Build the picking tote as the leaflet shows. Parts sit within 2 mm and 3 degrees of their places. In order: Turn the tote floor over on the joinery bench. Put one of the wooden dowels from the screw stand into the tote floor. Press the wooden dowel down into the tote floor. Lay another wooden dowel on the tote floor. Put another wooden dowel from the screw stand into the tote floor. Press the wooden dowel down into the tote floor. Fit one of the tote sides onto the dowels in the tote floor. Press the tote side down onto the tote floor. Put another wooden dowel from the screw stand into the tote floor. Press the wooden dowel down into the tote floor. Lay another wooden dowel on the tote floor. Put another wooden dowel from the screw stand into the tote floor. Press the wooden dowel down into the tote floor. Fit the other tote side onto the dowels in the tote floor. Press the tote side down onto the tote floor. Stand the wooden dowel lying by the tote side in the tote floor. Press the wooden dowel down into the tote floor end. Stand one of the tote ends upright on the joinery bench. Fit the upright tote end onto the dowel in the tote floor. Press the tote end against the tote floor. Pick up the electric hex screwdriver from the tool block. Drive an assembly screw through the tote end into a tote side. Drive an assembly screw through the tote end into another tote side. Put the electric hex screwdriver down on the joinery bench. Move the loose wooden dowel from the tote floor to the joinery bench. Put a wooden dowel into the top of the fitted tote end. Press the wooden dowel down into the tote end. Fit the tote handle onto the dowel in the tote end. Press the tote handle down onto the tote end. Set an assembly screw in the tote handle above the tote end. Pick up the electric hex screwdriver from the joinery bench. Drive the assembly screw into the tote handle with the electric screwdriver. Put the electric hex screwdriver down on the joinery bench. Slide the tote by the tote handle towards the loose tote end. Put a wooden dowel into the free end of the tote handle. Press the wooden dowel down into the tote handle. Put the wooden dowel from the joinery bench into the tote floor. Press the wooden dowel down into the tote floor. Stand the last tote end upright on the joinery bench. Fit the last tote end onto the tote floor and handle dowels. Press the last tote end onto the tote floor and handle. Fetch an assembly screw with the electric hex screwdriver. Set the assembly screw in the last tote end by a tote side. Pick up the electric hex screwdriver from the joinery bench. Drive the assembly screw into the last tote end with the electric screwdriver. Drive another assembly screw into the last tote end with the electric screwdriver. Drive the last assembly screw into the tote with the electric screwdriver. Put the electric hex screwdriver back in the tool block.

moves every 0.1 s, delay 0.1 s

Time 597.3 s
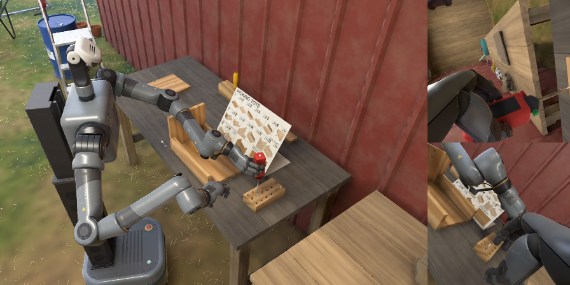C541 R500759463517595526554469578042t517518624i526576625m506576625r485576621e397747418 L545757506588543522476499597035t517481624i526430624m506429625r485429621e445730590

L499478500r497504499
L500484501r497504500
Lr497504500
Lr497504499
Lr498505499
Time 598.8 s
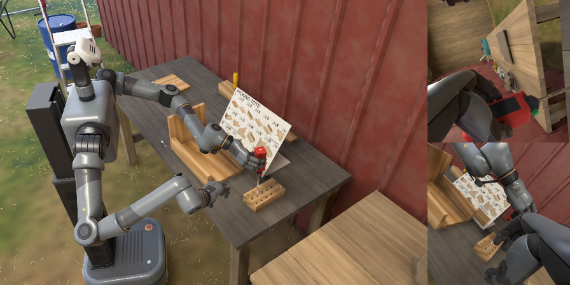C541 R500759464517595525554469578042t517518624i526576625m506576625r485576621e397747418 L545751507588543522476499597035t517481624i526429624m506429625r485429621e446726591

R506510549495505500500 L488478542500486500500r497505499
R507511556494505500500 L487476547500485500500r497504499
R508511556495505500500 L486476546500485500500r497504499
R508511554495505500500 L486476545500484500500r497504499e496492526
R507512554495505500500 L487476544500484500500r497504499e496490524
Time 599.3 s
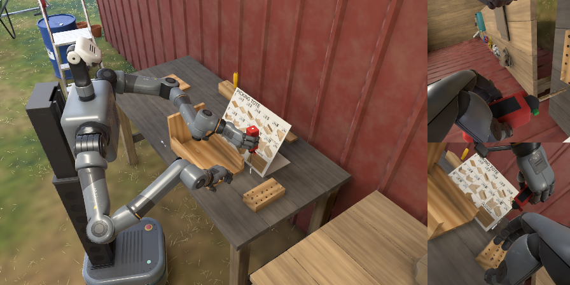C541 R504766490518597515561477576044t517517624i526577625m506577625r485577621e406747420 L538740530579543543452500588035t517481624i526429624m506429625r485429621e444725605

R507512554495506500500 L487475544500485500500r497504499
R508512556495506500500e533519533 L487475546500484500500r497504499
R508511556495505499500e533519538 L487475547501484500500r497504499
R508512555495505499500e532516541 L487475547501484500500r497504499
R507512554495505500500 L487475546500484500500r497504499
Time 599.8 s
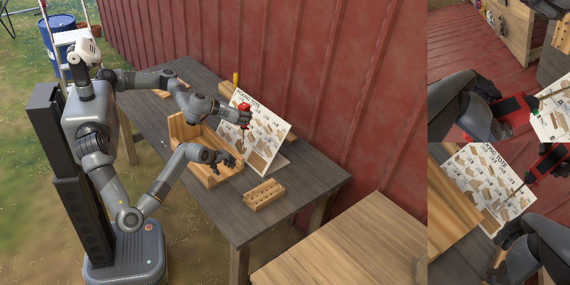C541 R508772519518598503568485572044t517517624i526577625m506577625r485577621e424755435 L531727555564543564430499571035t517481624i526429624m506429625r485429620e441721617

R507512555495505500500 L487475545500484500500r497504500
R508512555495505500500 L487476546500484500500r497504500
R508512554495505500500 L487478547500484500500r497504499
R507512554495505500500 L487480548501484500500r498505499e492490516
R507512554495505500500 L487483547501484500500r498505499e491490516
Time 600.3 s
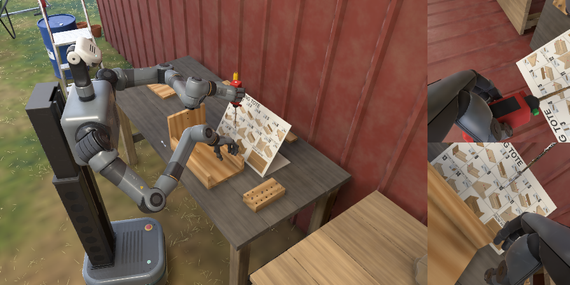C541 R512779549517598491575493566044t517517624i526577625m506577625r485577621e440759460 L523715581543543579412500548035t517481624i526429624m506429625r485429621e437717627

R508512554495505500500 L487487547500484500500r497505499e490492516
R508513553495505500500 L487491547500484500500r498505499
R507513554495505500500e516477553 L487494548500484500500r498505499
R506510543496504500500e513475542 L487498549500484500500r498505499
R504504520 L487502549500484500500r498505499
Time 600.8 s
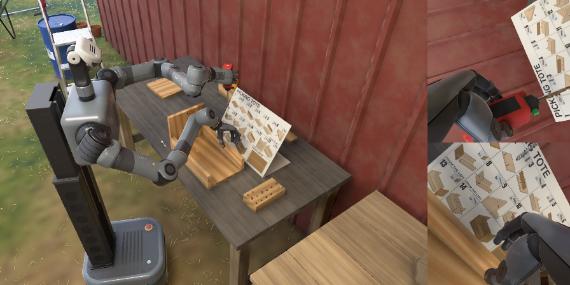C541 R516786578515597479581500559044t517517624i526577625m506577625r485577621e449752490 L515710608518543588402500520035t517481624i526429624m506429625r485429621e431714636

R501501504501501500500 L487505548501484500500r498505499
L487506547501483500500r498505499
L487508548500483500500r498505499
L487510551500484500500r498505499
L487510552500484501500r498505499e484498513
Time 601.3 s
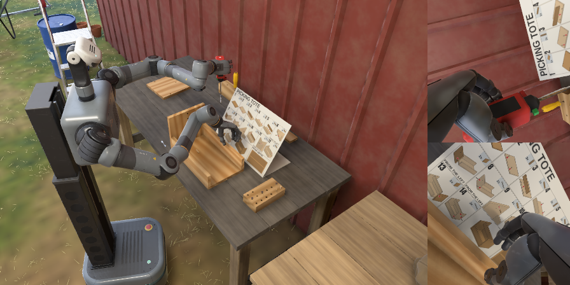C541 R517787580515597479582500557044t517517624i526577625m506577625r485577621e450748496 L507714635490543590401499489035t517481624i526429624m506429625r485429621e423715644

L486509551500483500500r498505499
L486508549501484500500i498530488r498505499
L487509549501484500500r498505499
L487509550500484500500r498505499
L487509551500484500500r498505499
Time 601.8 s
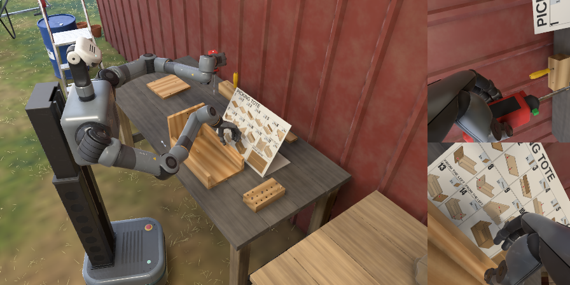C541 R517787580515597479582500557044t517517624i526577625m506577625r485577621e450748495 L498720663462543582409499459035t517481624i526429624m506429625r485429621e415715649

L487509551500484500500r498505499e494496504
L487509551500484500500r498505499
L489506540501487500500r498505499
L494503519r498505499
Lr498505499
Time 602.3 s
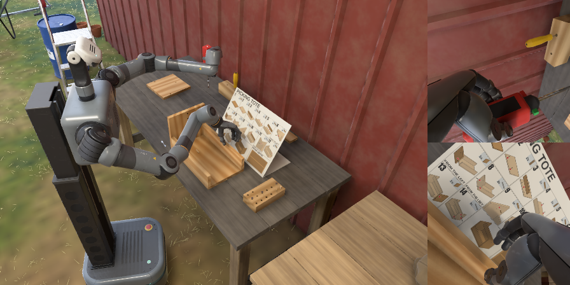C541 R517787581515597479582500557044t517517624i526577625m506577625r485577621e450748495 L491725689441543568424499435035t517481624i526429624m506429625r485429621e413714651

Lr498505499
R499499499 L500498498r498505499
Lr498505499
R500501500 Lr498505499
R501509498 Lr498505499
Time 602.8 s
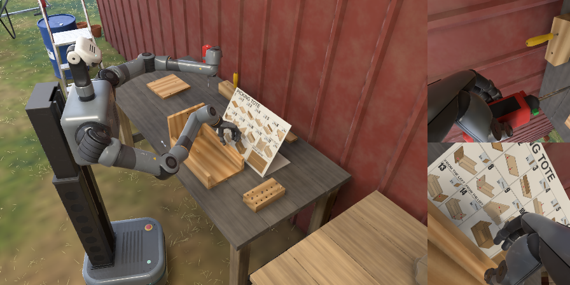C541 R517787581515597479582500557044t517517624i526577625m506577625r485577621e450748495 L491725688441543569423499436035t517481624i526429624m506429625r485429621e413714651

R502518496 Lr498505499
R503522495 Lr498505499
R503520495 Lr498505499
R503519495 Lr498505499
R502518496 Lr498505499
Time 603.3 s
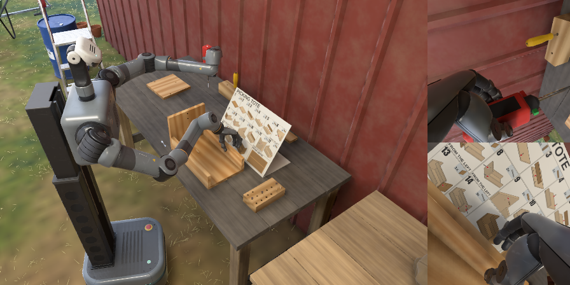C541 R518796579515597479582500557044t517517624i526577625m506577625r485577621e449751495 L491725688442543569423499436035t517481624i526429624m506429625r485429621e413714651

R501511497 Lr498505499
Lr498505499
Lr498505499
Rt500503500i500497500m500498500r500497500 Lr498505499
Rt500506500i499494500m500495500r500495500 Lr498505499
Ri499493500m500495500r500495500 Lr498505499
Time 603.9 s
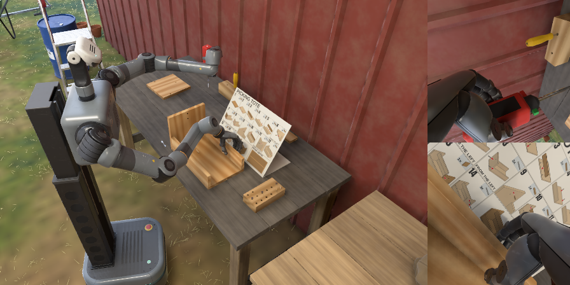C541 R519800578515597479582500557043t517517624i526576625m506577625r485576621e448752495 L491725688442543569423499436035t517481624i526429624m506429625r485429621e413714651

Rt500505500i499493500m500495500r500495500 Lr498505499
Rt500505500i499493500m500495500r500495500 Lr498505499
Rt500505500i499493500m500495500r500495500 Lr498505499
Rt500505500i499493500m500495500r500495500 Lr498505499
Rt500505500i499493500m500495500r500495500 Lr498505499
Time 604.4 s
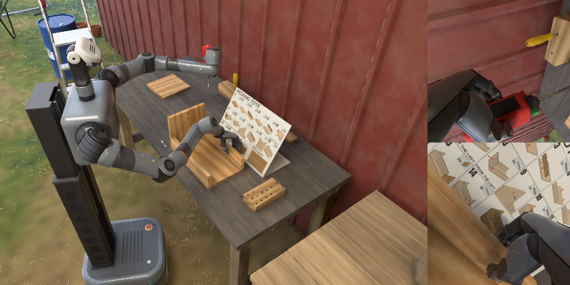C541 R519800578515597479582500557025t517526624i525565625m506569625r486568621e448752495 L491725688442543569423499436035t517481624i526429624m506429625r485429621e413714651

Rt500505500i500497499m500495500r500495500 Lr498505499
Rt500505500m500495500r500494500 Lr498505499
Rt500501500m500495500r500494500 Lr498505499
R499500499t501508498i499494498m500498499r500498499 Lr498505499
Rt503529488i499482494m500492496r500494498 Lr498505499
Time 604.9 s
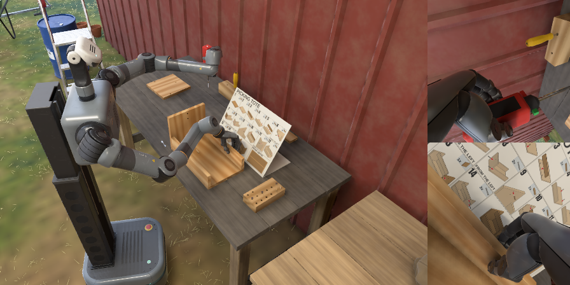C541 R519800578515597479582500558014t517531624i525561625m506562625r486561622e448752495 L491725689442543569423499436035t517481624i526429624m506429625r485429621e413714651

Rt507546474i498472487m500487493r501491497 Lr498505499
Rt509551467i497469484m500484492r501491497 Lr498505499
Rr501490496 Lr498505499
Ri497468483 Lr498505499
Rm500484492 Lr498505499
Lr498505499
Lr498505499
R500500499500500500500 Lr498505499
Lr498505499
L499500499499499500500r498505499
L493510498493498497500r498505499
L486521497487498494500r498505499
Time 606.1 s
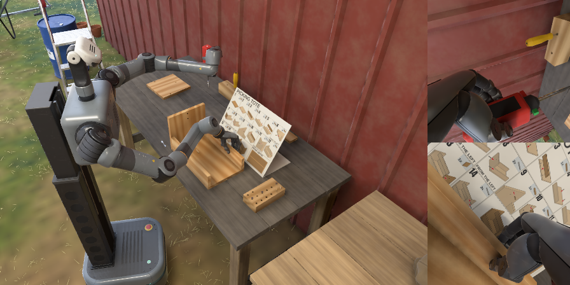C541 R519801578515597479581500558011t516533623i525561625m506561624r486561621e448752495 L491725688441543568424498435035t517481624i526429624m506429625r485429621e413715651

L482527498484497493500r498505499
L482528498483496492500r498505499
L482528498483496492500r498505499
L482528497483497492500r498505499
L482528498483497492500r498505499e473504509
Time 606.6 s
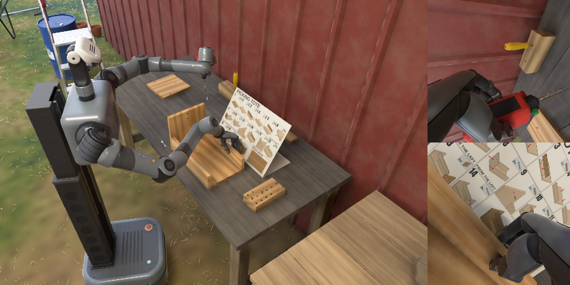C541 R519801578515597479582500558011t516533623i525561625m506561624r486561621e448752495 L482741687446568549427490433035t517481624i526429624m506429625r485429621e402719655

L482529498483497492500r498505499
L482529498483496493500r498505499
L482529498483496493500r498505499
L482528498483497492500r498505499
L481529499483497492500r498505499
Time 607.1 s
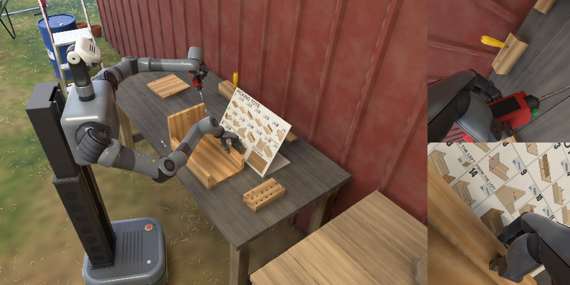C541 R519801578515597479582500558011t516533623i525561625m506561624r486561621e448752495 L473758685455587521428479434035t517481624i526429624m506429625r485429621e387723659

L481529499483497492500r498505499
L482530498483497492500r498505499
L482530498483496493500r498505499
L481529498483496493500r498505499
L481530498483497492500r498505499
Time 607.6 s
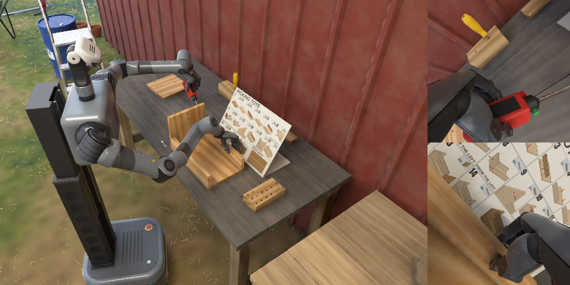C541 R519801578515597479582500558011t516533623i525561625m506561624r486561621e448752495 L463775683469594488428469438035t517481624i526429624m506429625r485429621e371729659

L481530499483497492500r498505499
L481531499483497493500r498505499
L482531498483497493500r498505499
L482531498483496492500r498505499
L482530498484496492500r498505499
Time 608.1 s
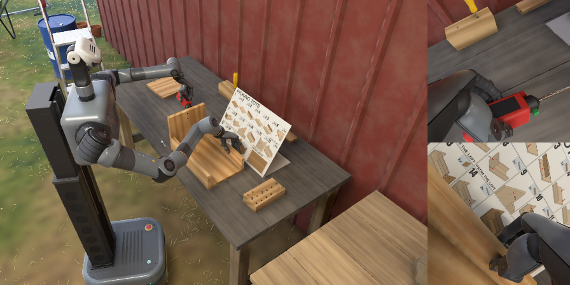C541 R519801578515597479582500558011t516533623i525561625m506561624r486561621e448752495 L453793681484589457426460445035t517481624i526429624m506429625r485429621e359739653

L488519498490498495500r498505499
Lr498505499
Lr498505499
L500498499500500501500r498505499
Lr498505499
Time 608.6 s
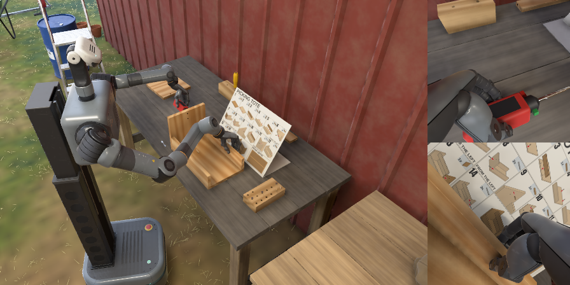C541 R519801578515597479582500558011t516533623i525561625m506561624r486561621e448752495 L448801680493582443425458449035t517481624i526429624m506429625r485429621e355745650

L500499500r498505499
Lr498505499
Rt511549467 L501499500r498505499
L505501497498501498500r498505499
L509505494495502497500r498505499
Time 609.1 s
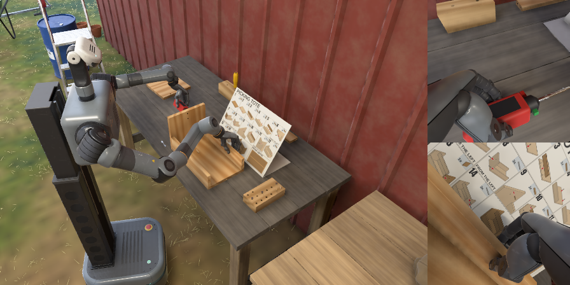C541 R519801578515597479582500558011t516533623i525561625m506561624r486561621e448752495 L449801680493582443425458449035t517481624i526429624m506429625r485429621e356745650

L511507493494502496500r498505499
L511507493495502496500r498505499
L506504496497501498500r498505499
L502500498r498505499
L501499497r498505499
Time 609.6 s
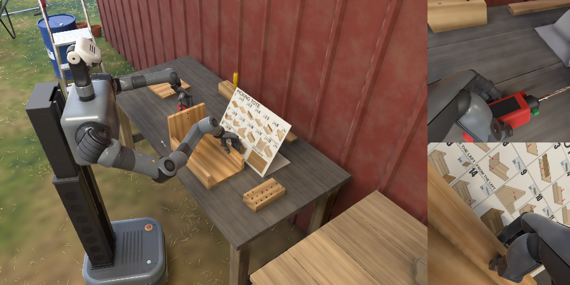C541 R519801578515597479581500558011t517533623i525561625m506561624r486561621e448752494 L454805677495577436421458455035t517481624i526429624m506429625r485429621e361748649

L503499495r498505499
L504499494r498505499
L505498493r498505499
L504496493501500500500r498505499
L502495494502499501500r498505499
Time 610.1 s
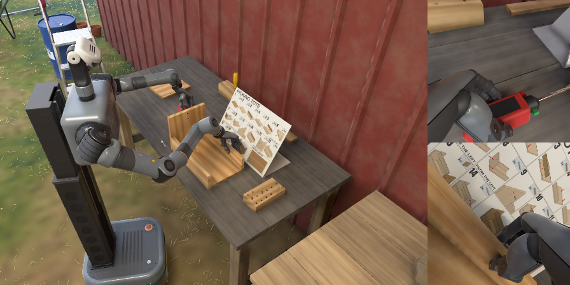C541 R519801578515597479581500558011t517533623i525561625m506561624r486561621e448752495 L456804674495577437421458455035t517481624i526429624m506429625r485429621e361749648

L501494495503499502500r498505499
Rt510549468r501489495 L501494495503499502500r498505499
L501493495503499502500r498505499
L501493495503499502500r498505499
Lr498505499
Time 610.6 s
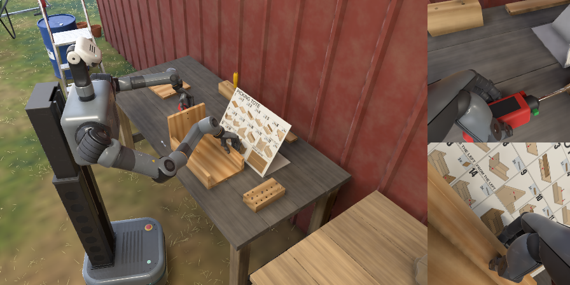C541 R519801578515597479581500558011t517533623i525561625m506561624r486561621e448752495 L456802671494580441424458451035t517481624i526429624m506429625r485429621e359747649

Lr498505499
L500499500r498505499
Lr498505499
Lr498505499
L501499499r498505499
L502499497r498505499
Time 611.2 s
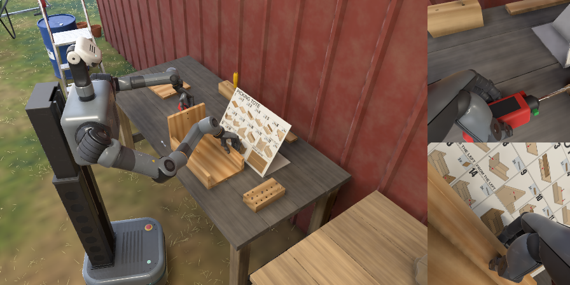C541 R519801578515597479581500558011t517533623i525561625m506561624r486561621e448752495 L456801671493581442424458450035t517481624i526429624m506429625r485429621e359747649

L502499496r498505499
L503498495r498505499
L503498495r498505499
L504498494r498505499
L504499494m501519493r497505499
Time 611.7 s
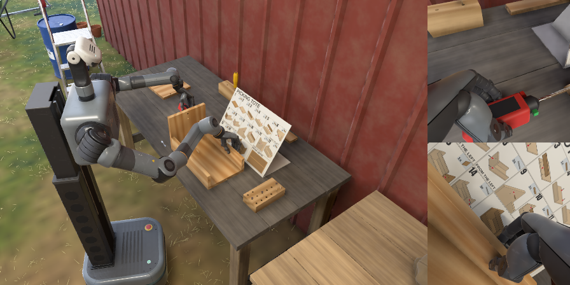C541 R519801577515597479582500558011t516533623i525561625m506561624r486561621e448752494 L457801670493581442425458450035t516480624i526429624m506429625r485429621e359747649

Lr497505499
Lr497505499
L503498495r497505499
Lr497505499
L502499495r497505499
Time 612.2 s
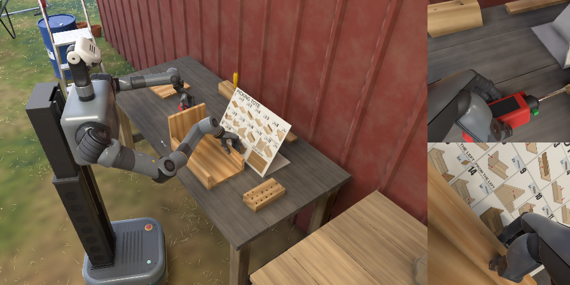C541 R519801577515597479582500558011t516533623i525561625m506561624r486561621e448752494 L457801670493581442425457450035t517480624i526429624m506429625r485429621e359747649

L502499495r497505499
Lr497505499
L503498496r497505499
Lr497505499
L502498496r497505499
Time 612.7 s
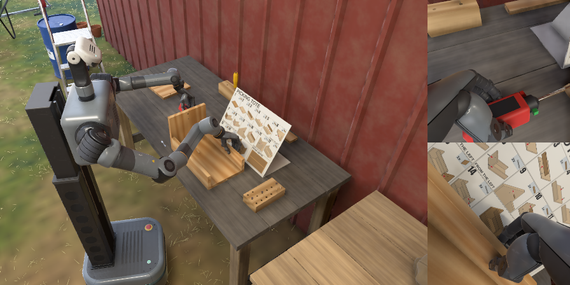C541 R519801577515597479582500558011t516533623i525561625m506561624r486561621e448752494 L458801669493581441425457450035t517480623i526429624m506429625r485429621e360747649

Lr497505499
L502499496r497505499
Lr497505499
Lr497505499
L502498497r497505499
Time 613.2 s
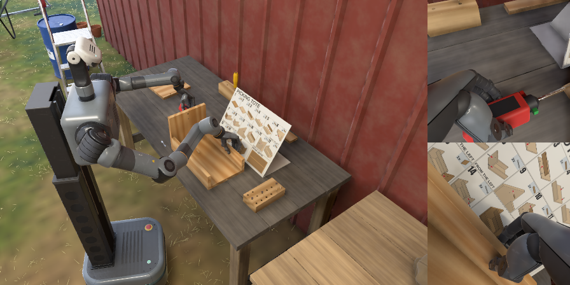C541 R519801577515597479582500558011t516533623i525561625m506561624r486561621e448752494 L458801669492581441425457450035t518480623i526428625m506429626r485429621e360747649

L502498497r497505499
L502498497r497505499
Lr497505499
L502499497r497505499
L502499497r497505499
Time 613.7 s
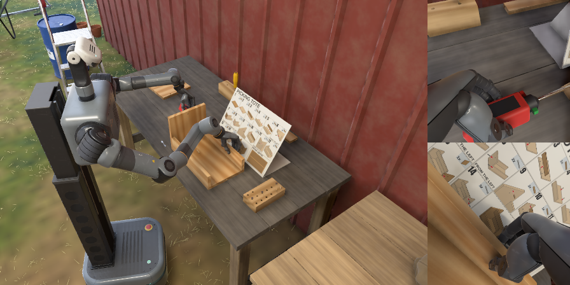C541 R519801577515597479582500558011t516533623i525561625m506561624r486561621e448752494 L458801668492580441425456450035t518480623i526428625m506429626r485429621e360747649

L502498497r497505499
L502498497r497505499
L503498497r497505499
Lr497505499
Lr497505499
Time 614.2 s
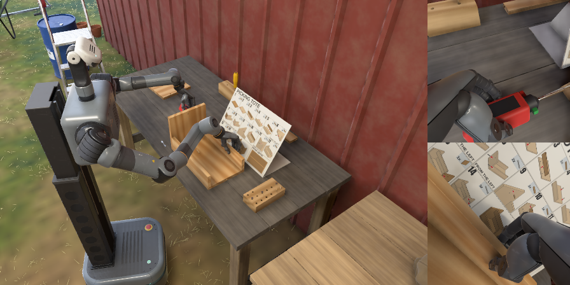C541 R519801577515597479582500558011t516533623i525561625m506561624r486561621e448752494 L458801668492580441425456450035t518480623i526428625m506428626r485429621e360747649

L502499497t506448473r497505499
Lr497505499
L502498497r497505499
L502498497r497505499
Lr497505499
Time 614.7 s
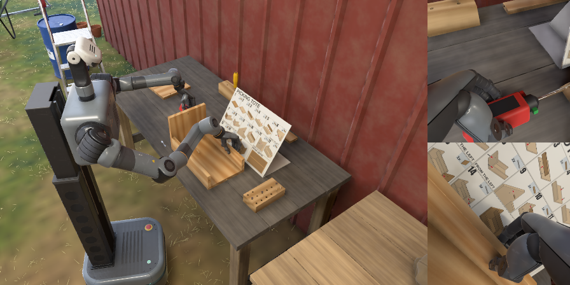C541 R519801577515597479582500558011t516533623i525561625m506561624r486561621e448752494 L458801668492580441425456450035t518479623i526427625m506428626r485428621e360747649

L502499497r497505499
Lm501520492r498506499
L502498497r498506499
L502498497t506449474r498506499
Lr498506499
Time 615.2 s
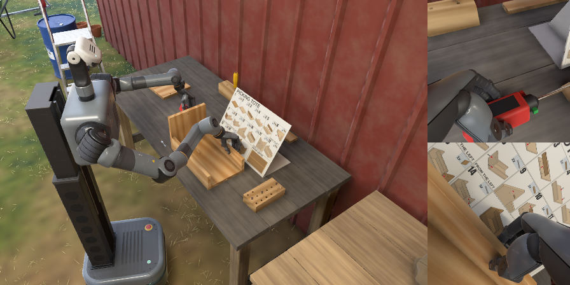C541 R519801577515597479582500558011t516533623i525561625m506561624r486561621e448752494 L459801668492580441425456450035t518479623i526427625m506428626r485428621e360747649

L502499497r498506498
Lr498506498
L502498497r498506498
L502498497r497506499
Lr497505499
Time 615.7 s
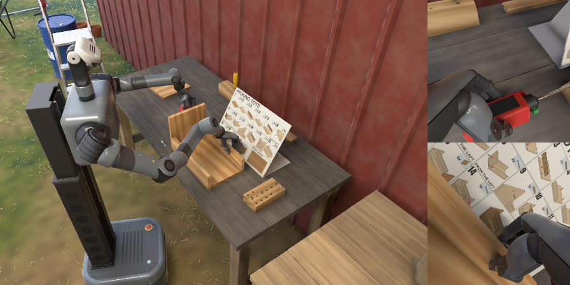C541 R519801577515597479582500558011t516533623i525561625m506561624r486561621e448752494 L459801667492580441425456451035t518479623i526427625m506428626r485428621e360747649

L503499496r497505499
Lr497506499
Lr497506499
Lr498506499
Lr498506499
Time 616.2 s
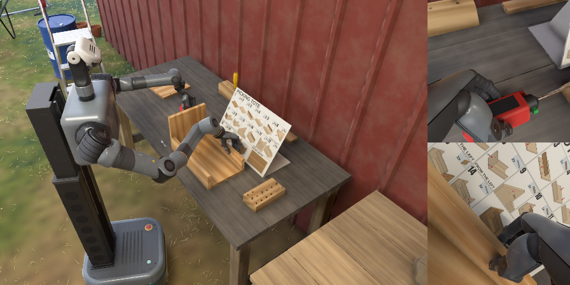C541 R519801577515597479582500558011t516533623i525561625m506561624r486561621e448752494 L459801667492580441425456450035t518479623i526427625m506428626r485428621e361748649

Lt505449474r498506498
L502498496r498506498
Lm501521491r498506498
Lr497505499
Lr497505499
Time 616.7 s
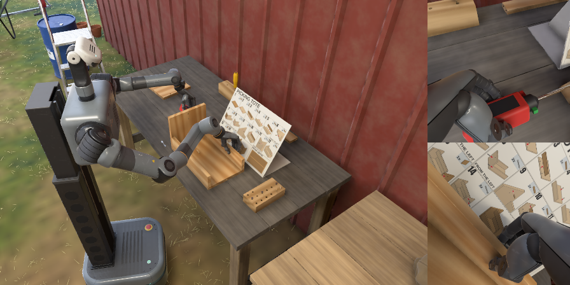C541 R519801577515597479582500558011t516533623i525561625m506561624r486561621e448752494 L459801667492580441425456450035t518479623i526427625m506428626r485428621e360748649

L503499496r497505499
Lr497506499
Lm501521491r497506499
Lm501521491r497506499
Lm501521491r498506499
